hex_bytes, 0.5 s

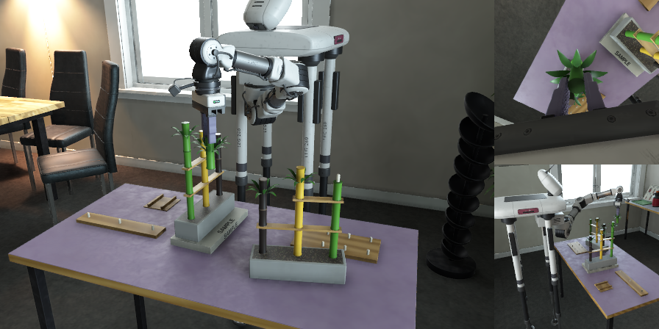R -104 329 1096, 0 100 0, -47 0 88, 23. Base. Camera 761, 0 35 94, 100 1 0

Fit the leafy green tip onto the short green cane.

2495E274680880C70DFFF800800800
